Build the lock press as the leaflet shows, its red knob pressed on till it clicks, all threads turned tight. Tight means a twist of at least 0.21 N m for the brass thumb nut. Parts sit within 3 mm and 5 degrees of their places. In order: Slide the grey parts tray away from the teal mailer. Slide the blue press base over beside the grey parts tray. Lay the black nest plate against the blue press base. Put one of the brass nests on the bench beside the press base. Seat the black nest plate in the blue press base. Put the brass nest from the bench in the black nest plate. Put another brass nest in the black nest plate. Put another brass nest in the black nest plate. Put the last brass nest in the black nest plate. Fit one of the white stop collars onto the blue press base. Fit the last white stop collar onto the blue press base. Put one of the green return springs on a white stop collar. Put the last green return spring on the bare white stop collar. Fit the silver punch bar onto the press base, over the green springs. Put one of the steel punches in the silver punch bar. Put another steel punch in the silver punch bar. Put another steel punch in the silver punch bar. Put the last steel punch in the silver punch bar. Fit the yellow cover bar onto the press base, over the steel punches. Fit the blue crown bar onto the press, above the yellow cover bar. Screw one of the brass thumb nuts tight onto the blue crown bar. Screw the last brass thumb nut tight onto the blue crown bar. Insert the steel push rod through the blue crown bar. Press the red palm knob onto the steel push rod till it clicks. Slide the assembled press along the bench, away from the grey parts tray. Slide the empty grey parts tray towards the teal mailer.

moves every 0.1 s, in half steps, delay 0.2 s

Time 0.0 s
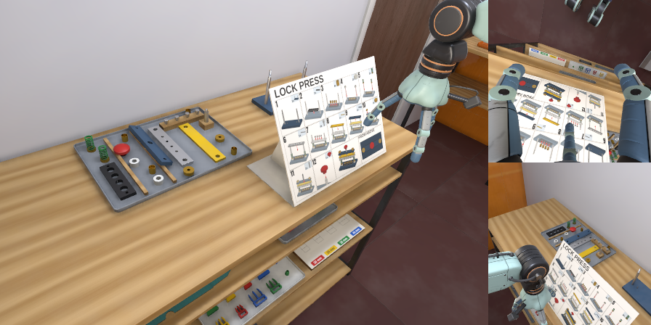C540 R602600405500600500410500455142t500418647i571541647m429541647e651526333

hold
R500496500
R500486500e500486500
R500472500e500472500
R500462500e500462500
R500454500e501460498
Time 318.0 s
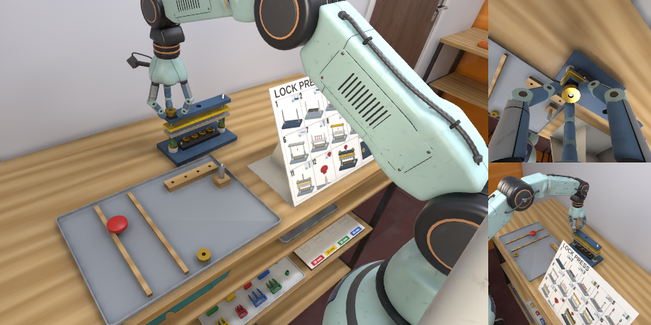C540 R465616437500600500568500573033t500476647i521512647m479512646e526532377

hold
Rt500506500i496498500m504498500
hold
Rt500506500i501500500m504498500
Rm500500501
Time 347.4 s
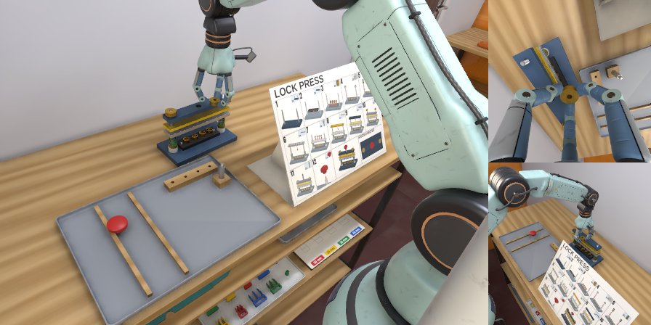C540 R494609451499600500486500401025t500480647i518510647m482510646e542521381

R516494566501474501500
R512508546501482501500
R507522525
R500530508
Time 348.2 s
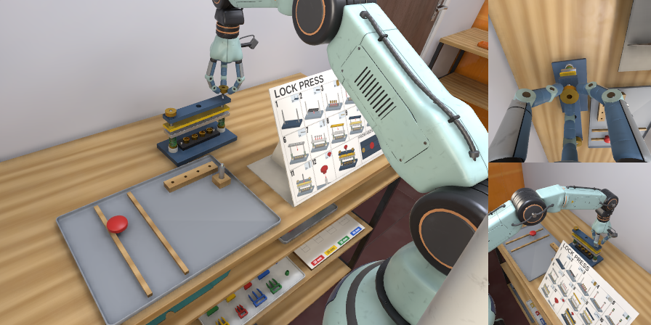C540 R498612467499600501508501400025t500480647i518510647m482510646e542535392

R500498500500498500500
Ri494497497
R500500500
hold
hold
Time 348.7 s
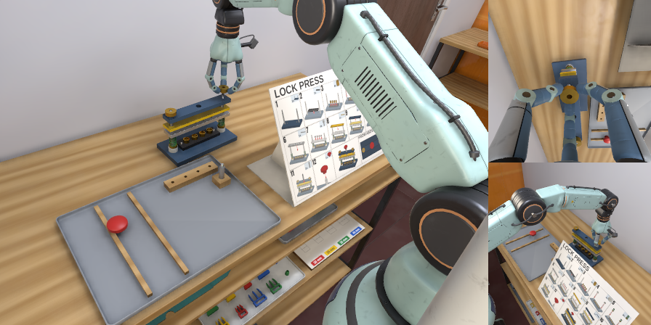C540 R498612467499600501509501400025t500480647i518510647m482510646e542535392

R499502499
R497504500499500499500
R499506501
R499508501500500497500
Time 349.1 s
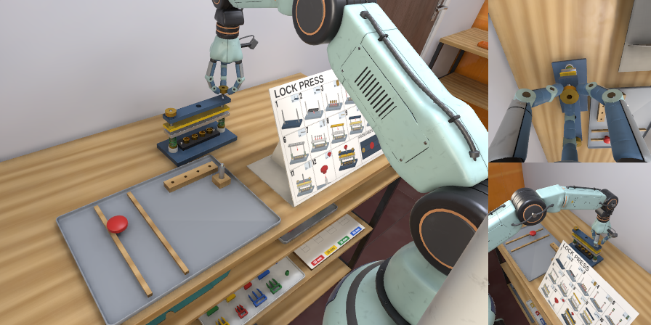C540 R498612467499600500509500400025t500480647i517511646m482510646e541536392

R499508501
R499512501
R500512500
R500510500
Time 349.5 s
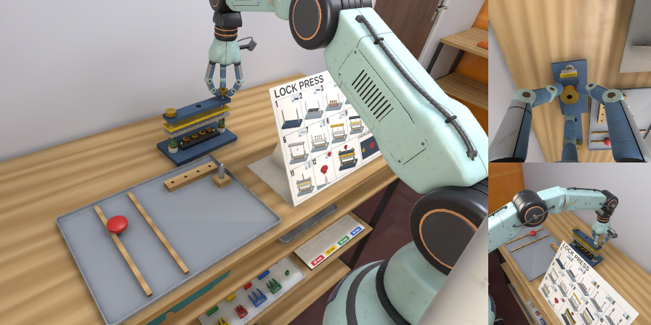C540 R498614467501600500509500400025t500480647i517511646m482510646e541538392

Rt500504498i495497498
Rt500503499i496497499m504498499
Rt500504499
Ri495496498m505497498
R500504500500508500500t500506498i492495497m507496497
R500504500500546500500t500509496i489493495m510494495
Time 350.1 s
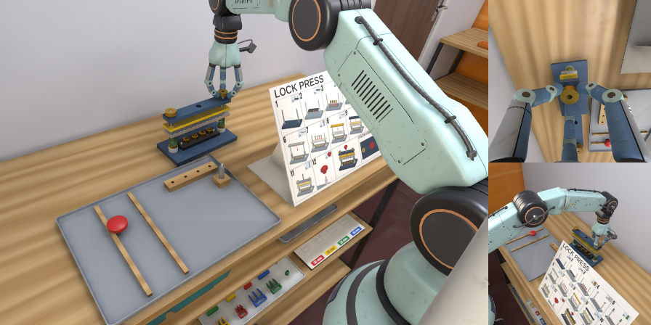C540 R498615467501600500509500400025t500480647i518511647m482510646e541538393

R500502500500584500500m511494495
R500502500500602500500i488494494
R500502500500606500500m510493495
R500502500500606500500
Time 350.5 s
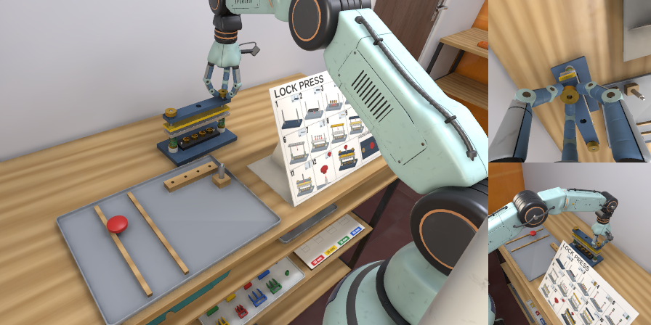C540 R498615467501600500467500406024t500481646i518510647m483511646e541538393

R500502500500604500500
R500502500500606500500
R500502500500606500500
R500502500499606501500
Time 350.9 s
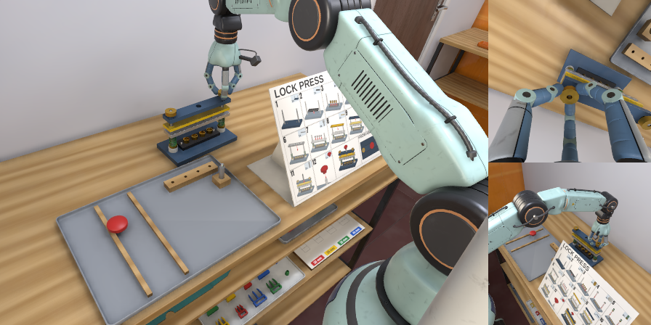C540 R498615467501600500409501458024t500481646i517510646m483510646e541538393

R500502500499606501500
R500502500500606500500
R500502500500604500500
R501502501500604500500
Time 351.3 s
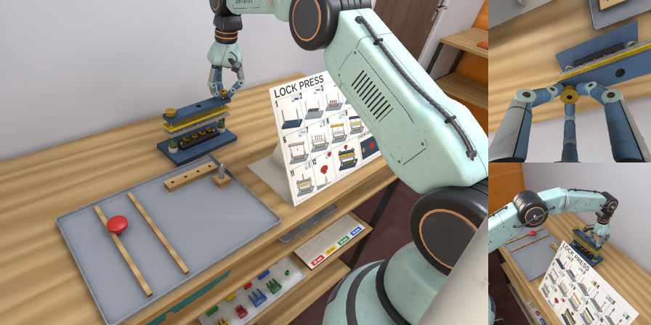C540 R498615467500600500407500537024t500481646i517510646m483510646e541538393

R501502501499606499500
R500502500499606499500
R500502500500608500500
R500502500500606500500
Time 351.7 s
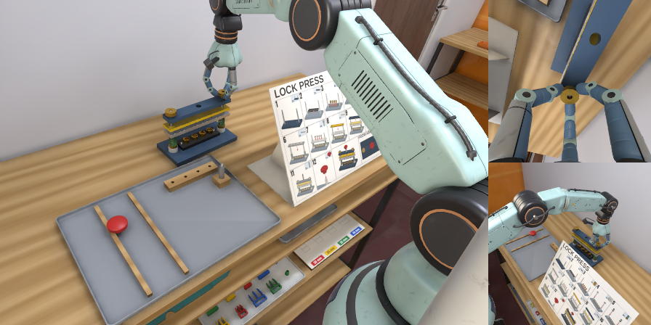C540 R498615467500600499461501592024t500481646i518510646m483511646e541538393

R501502501500606500500
R501502501501606499500i488495495m509492495
R501502499501606499500
R501502499500608500500
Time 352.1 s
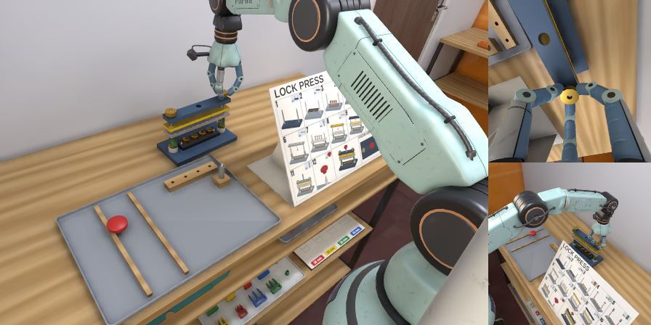C540 R498616467500600500538500592024t500481646i518510646m483510646e541538393

R501502499500606500500
R501502499500606500500
R500502500500606500500
R500502500500606500500
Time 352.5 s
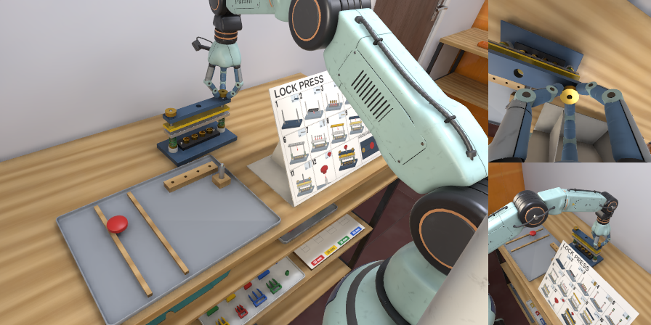C540 R498616467500600500593500537024t500481646i518510646m483510646e541538393

R501502499500606500500
R501502499499606499500
R500502500499598499500
R500502500500560500500
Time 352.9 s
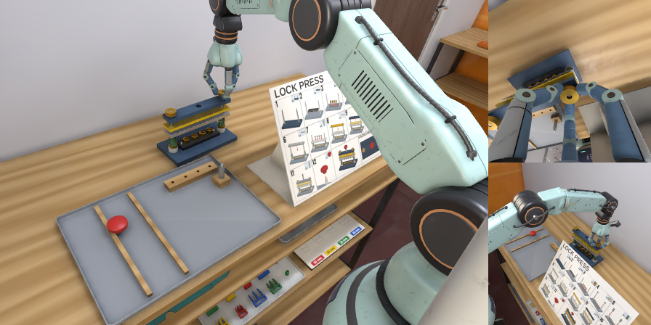C540 R498616467500600500591500458024t500480646i517510646m483510646e541538393

R499502499500522500500
hold
hold
Rt500507498i491496497m507495497
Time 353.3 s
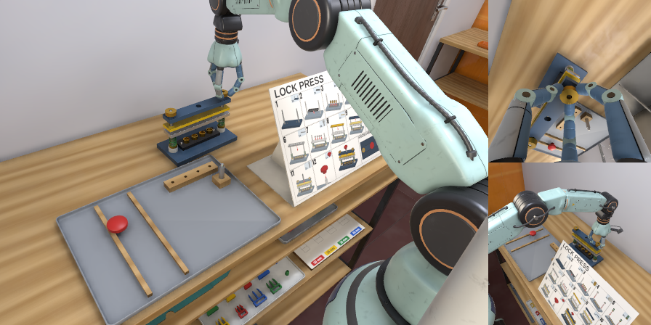C540 R498616467500600500569500428024t500480646i517510646m483510646e541538393

Rt500502499i497499499m503498499
Rt500499500i501501500m499501500
Rt500497500i503502500m497501500
Rt500496500i503502500m497502500
R500502500
Ri502501500m499501500
Rt500499500m499500500
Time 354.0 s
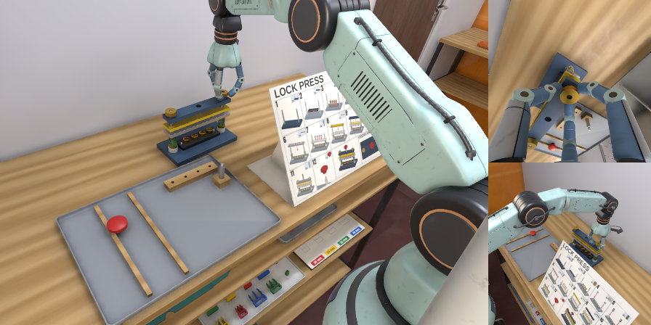C540 R498616467500600500569499428031t500476647i520512647m480511646e541538393

Rm499500500
hold
R500500500500492500500m499501501
R500500500500454500500
R500500500500414500500
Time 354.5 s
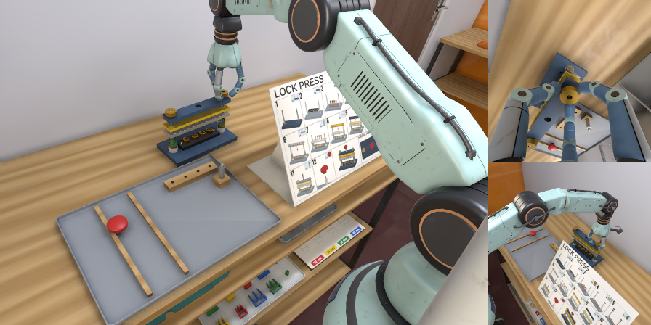C540 R498616467500600500571499430034t500475647i522513647m478512646e541538393

R500500500500394500500
R500500500500392500500
R500500500500390500500
R500500500499388501500
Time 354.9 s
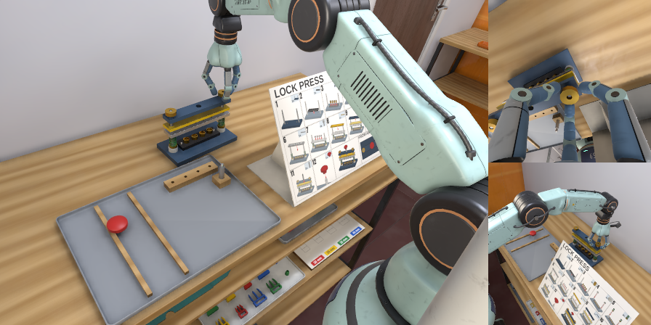C540 R498616467501600500600499494035t500475647i522513647m478513647e541538393

R500500500499390501500
R500500500501392501500
R500500500501392501500
R501500499500390500500
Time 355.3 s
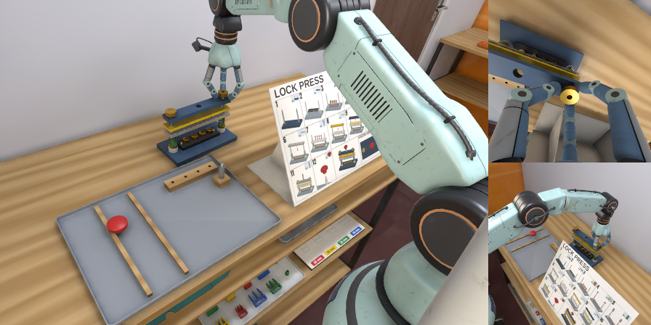C540 R498616467500600500572500570035t500475647i522513647m478513647e541538393

R500500500499390499500
R500500500500390500500
R500502500499390501500
R500500500500392500500
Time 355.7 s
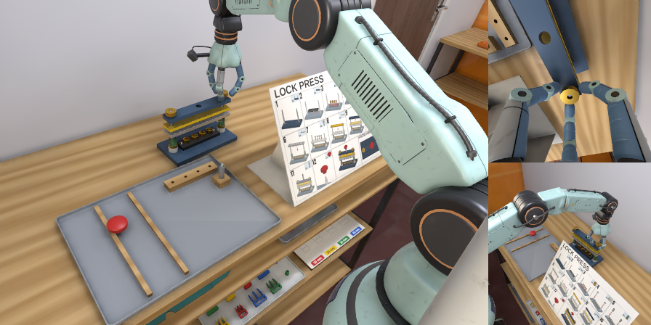C540 R498616467500600500496500600035t500475647i522513647m478513647e541538393

R500500500500390500500
R500500500500390500500
R500500500500390500500
R500500500500390500500
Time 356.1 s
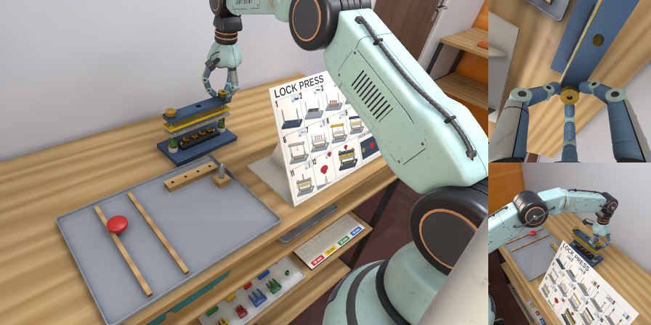C540 R498616467500600500431500573035t500475647i522513647m478513647e541538393

R500500500500390500500
R500500500500390500500
R500500500500390500500
R500500500500390500500
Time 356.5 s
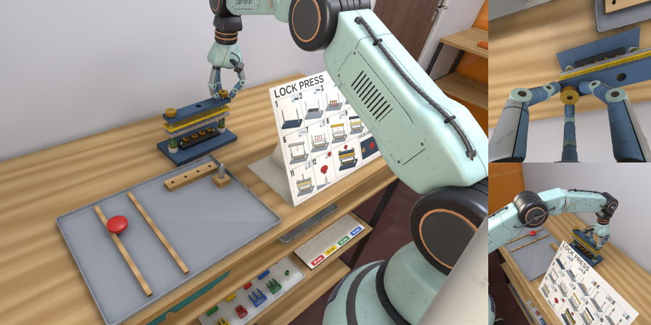C540 R498616467500600499401500488035t500475647i522513647m478513647e541538393

R500500500500392500500
R500500500501392501500
R500500500501390501500
R500500500500390500500
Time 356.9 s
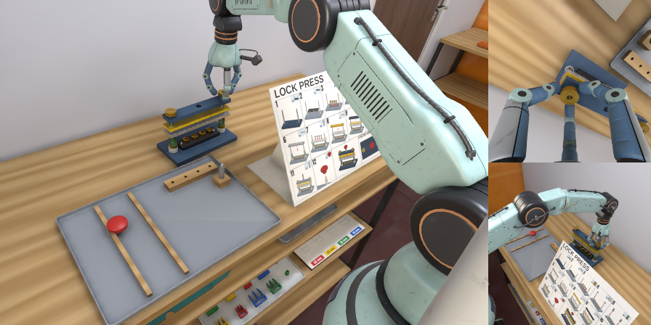C540 R498616467500600500442500419035t500475647i522513647m478513647e541538393

R500500500500392500500
R500500500500398500500
R500500500500436500500
R500500500500478500500
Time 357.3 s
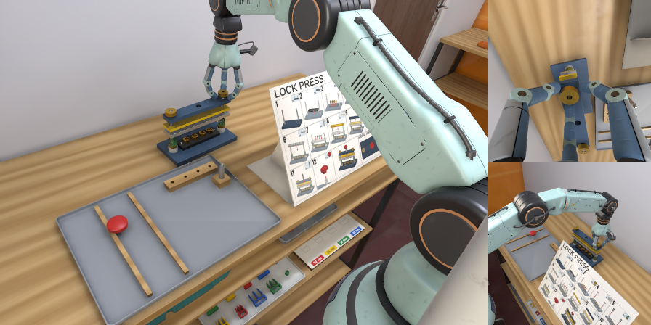C540 R498616467500600500519500402035t500475647i522513647m478513647e541538393

R500500500
hold
Rt500505500i495497500m505497500
hold
Rt500505500m505497500
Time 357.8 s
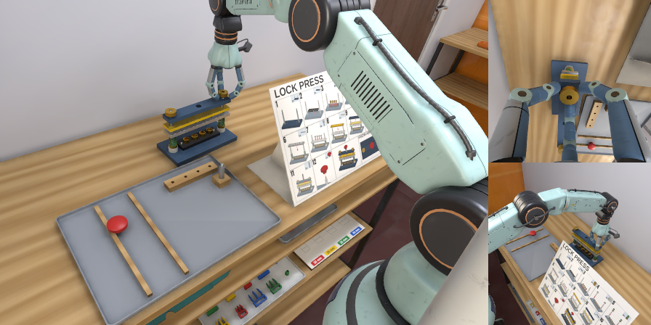C540 R498616467500600500528500404035t500475647i522513647m478513647e541538393

Rt500499500i495497500m506497500
Rt500502499i498499499m503498499
Rt500506498i494496497m507496497
Rt500510496i491495495m510494494
Rt500511495i489494494m512493493
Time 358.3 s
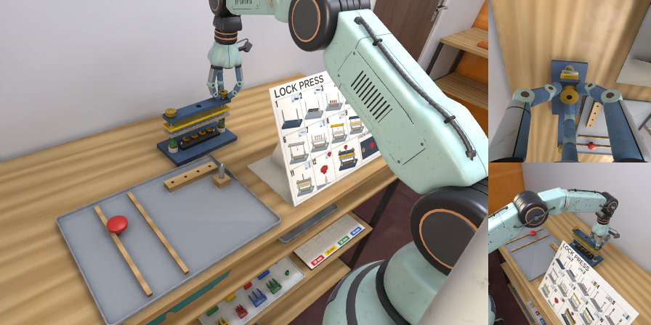C540 R498616467500600500528500404025t500479647i517510647m482510647e541538393

R500500500500508500500t500510496
R500500500500546500500
R500500500500588500500
R500500500500608500500t500508497i490494495m510494495
R500500500500608500500t500509497i489494495m511493495
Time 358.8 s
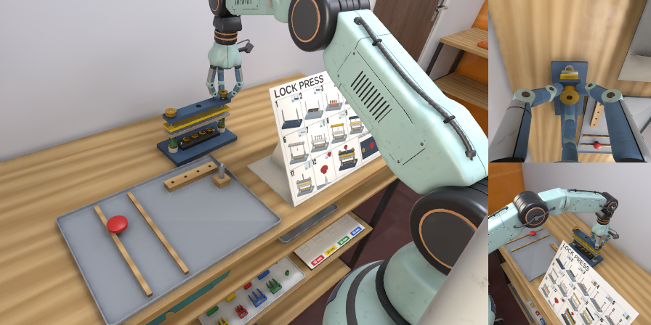C540 R498616467500600500504500400024t500480646i517510646m483510647e541538393

R501500499500610500500
R501500499499610499500
R500500500499610499500t500509496
R500500500500608500500
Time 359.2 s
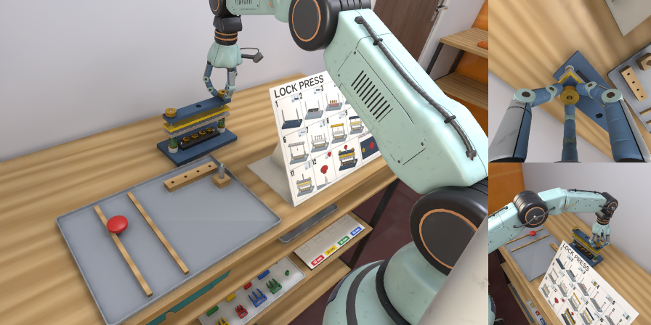C540 R498616467500600500429500429024t500480647i517510646m483510647e541538393

R500500500500608500500
R500500500500610500500
R500500500500610500500
R500500500499610501500
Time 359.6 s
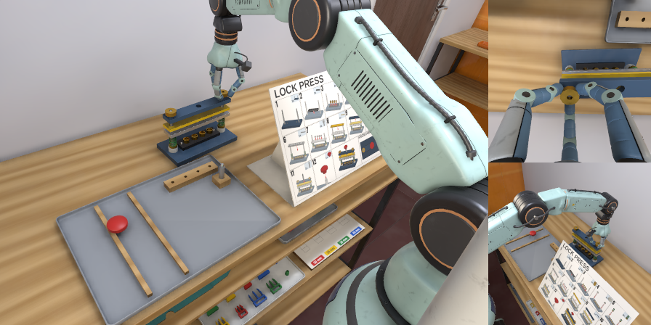C540 R498616467500600500400500504024t500480646i517510646m483510647e541538393

R500500500499610501500
R500500500500612500500
R500500500499610499500
R500500500500610500500
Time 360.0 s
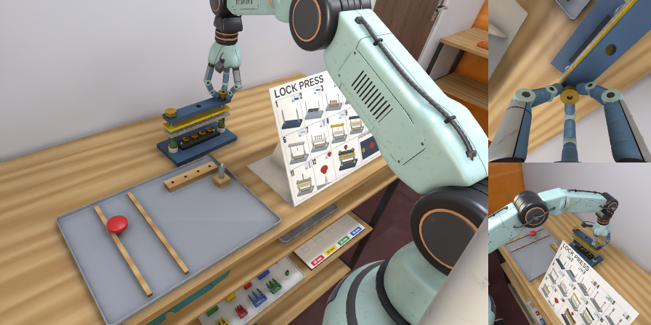C540 R498616467499600500428500569024t500480646i517510646m483510647e541538393

R500500500500610500500
R500500500500608500500
R500500500500610500500
R500500500500612500500
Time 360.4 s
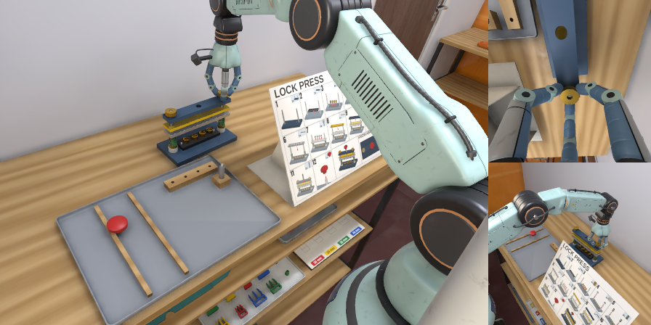C540 R498616467500600500512500599024t500480646i517510646m483510647e541538393

R500500500500612500500
R500500500500610500500
R500500500500608500500
R500500500500610500500
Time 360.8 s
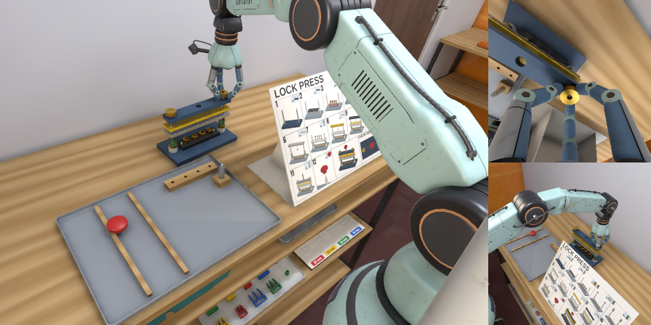C540 R498616467500600500582500558024t500480647i517510646m483510647e541538393

R500500500500610500500m510492494
R500500500500608500500
R500500500500608500500
R500500500500602500500
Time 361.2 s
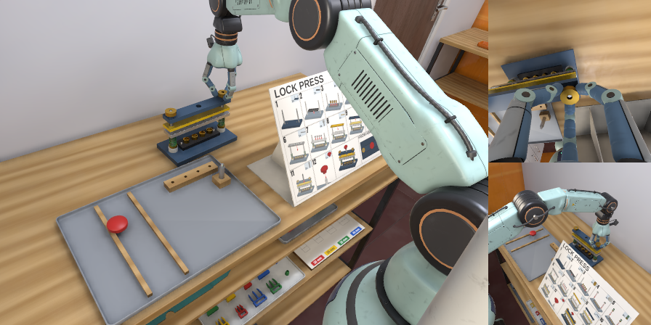C540 R498616467500600500598500479024t500480647i517510646m483510647e541538393

R500500500500566500500
hold
R500500500499504499500
hold
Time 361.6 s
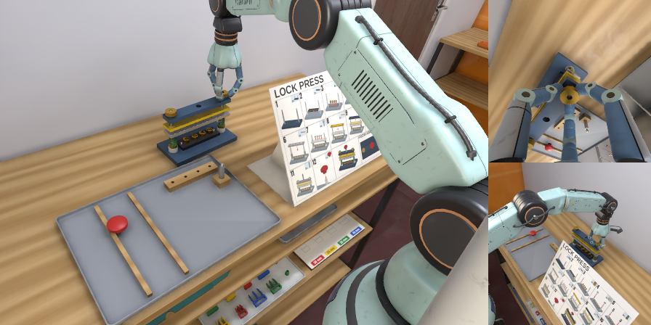C540 R498616467500600500569500428024t500480647i517510646m483510647e541537393

hold
Rt500507497i491496496m508495496
Rt500502499i497498499m503498499
Rt500499500i501500500m499500500
Rt500497500i503502500m497501500
Rt500496500i504502500m496502500
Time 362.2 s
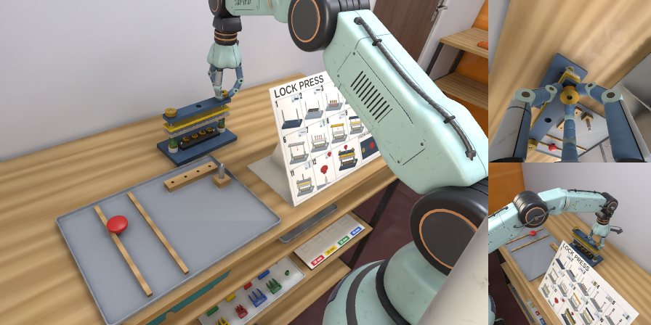C540 R498616467501600500569499428026t500478647i518510647m482510647e541538393

hold
Rm498502500
Ri501501500
hold
hold
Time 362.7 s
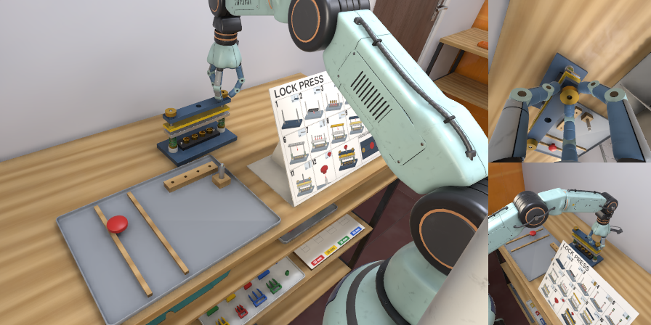C540 R498616467501600500569499428035t500474647i522512647m478512647e541538393

R500500500501492501500
R500500500501454501500
R500500500500414500500
R500500500500394500500
R500500500500390500500
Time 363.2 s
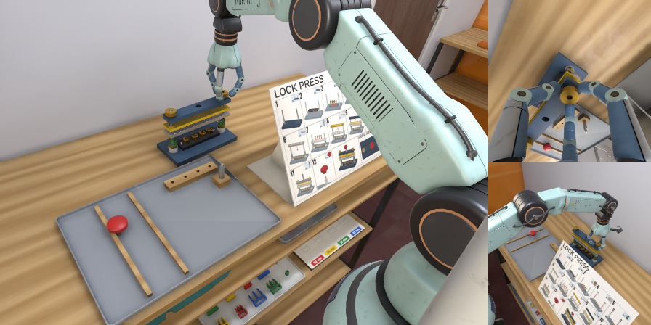C540 R498616467500600500584500446035t500474647i522513647m478513647e541538393

R500500500500390500500
R500500500500390500500
R500500500500390500500
R500500500500390500500
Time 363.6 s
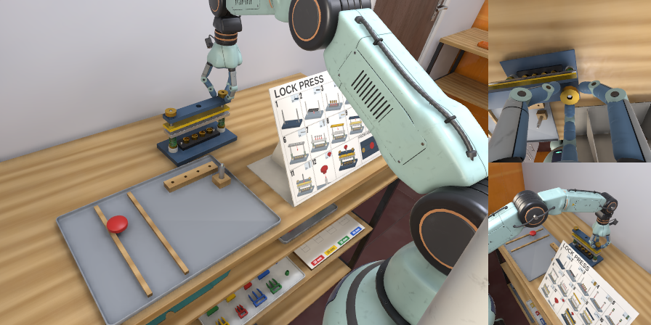C540 R498616467500600500597500525035t500474647i522513647m478513647e541538393

R500500500500388500500
R500500500500392500500
R500500500500392500500
R500500500499390501500
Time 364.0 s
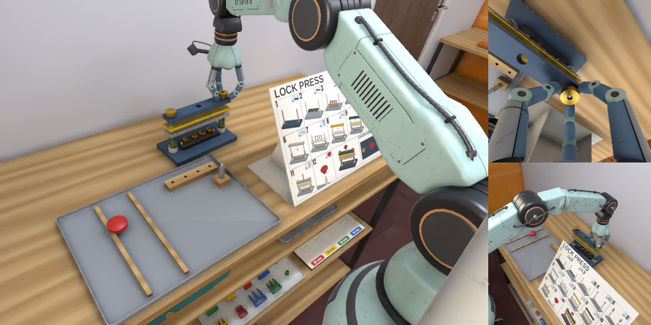C540 R498616467500600500547500588035t500474647i522513647m478513647e541538393

R500500500499388501500
R501500501500388500500
R500500500500390500500
R500500500500390500500
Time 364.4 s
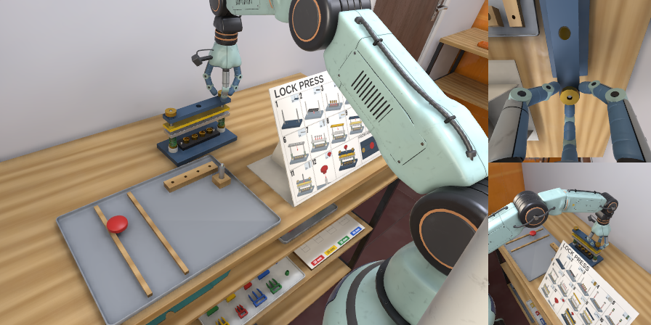C540 R498616467499600500467500594035t500474647i522513647m478513647e541538393

R500500500501390501500
R500500500501392501500
R500500500500390500500
R500500500500390500500
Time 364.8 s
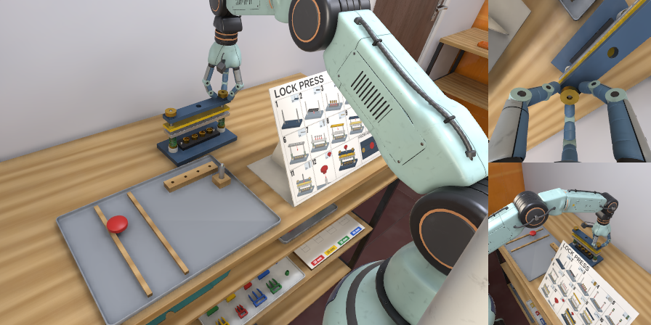C540 R498616467499600500408500539035t500474647i522513647m478513647e541538393

R500500500500390500500
R500500500500390500500
R500500500501390501500
R500500500501390501500
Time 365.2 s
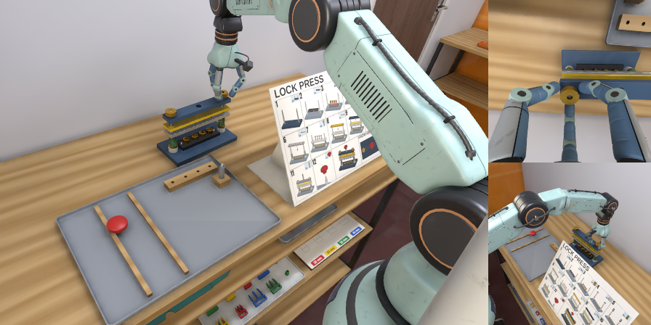C540 R498616467500600499409500459035t500474647i522513647m478513647e541539393

R500500500500390500500
R500500500501390499500
R500500500501388501500
R500500500501398501500
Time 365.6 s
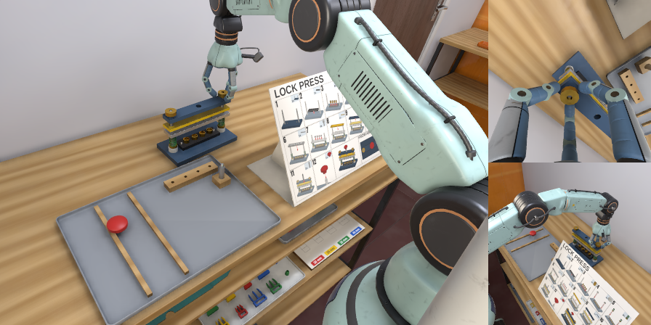C540 R498616467500600499469499405035t500474647i522513647m478513647e541538393

R500500500500436500500
hold
hold
hold
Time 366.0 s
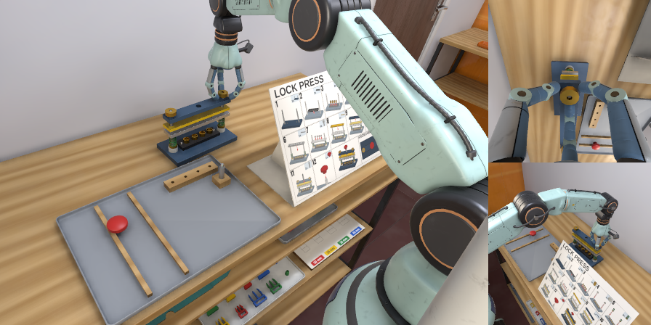C540 R498616467500600500528500404035t500474647i522513647m478513647e541538393

Rt500505500i495497500m505497500
hold
Rt500505500m505497500
Rt500505500m501499500
Rt500502499i497498498m503498498
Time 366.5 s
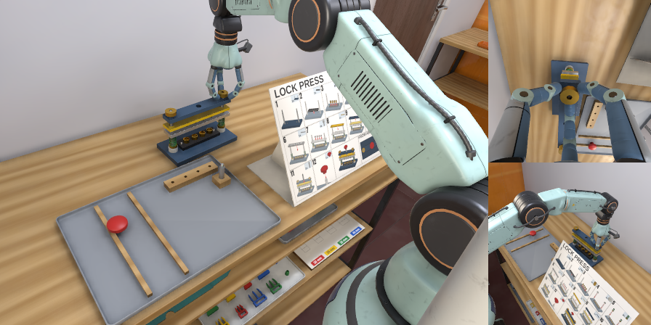C540 R498616467500600500528500404027t500479647i518511647m481511647e541538393

Rt500505497i492496496m508496496
Rt500508496i489493494m512493494
Rt500509496i488493494m512493494
R500500500500524500500i489493495
R500500500500568500500
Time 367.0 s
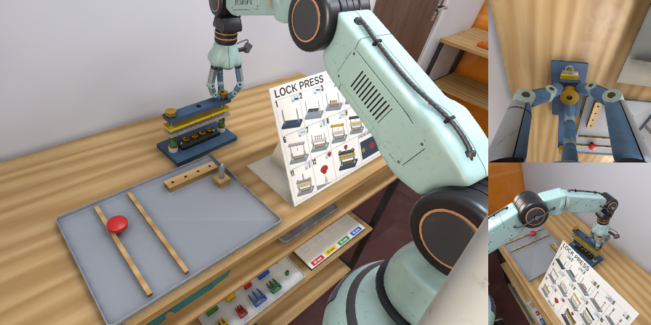C540 R498616467500600500528500404024t500480646i517510646m483510646e541538393

R500498500500598500500i489494495
R500498500500608500500
R500500500500610500500
R500500500499610499500
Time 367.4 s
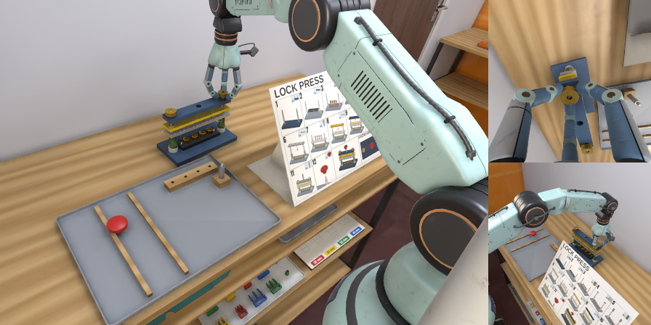C540 R498616467500600500475500403024t500480646i517510646m483511646e541538393

R500498500499608499500
R501498499500610500500
R501498499500612500500m510492495
R501498499500608500500
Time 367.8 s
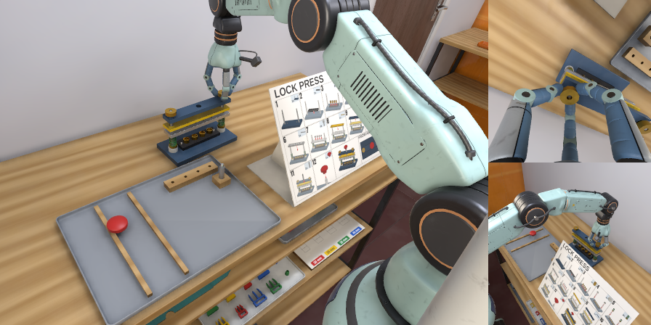C540 R498616467500600500411500454024t500480646i517510646m483511646e541538393

R500498500499610499500
R501498499499608499500
R501498499500610500500
R501498499500610500500
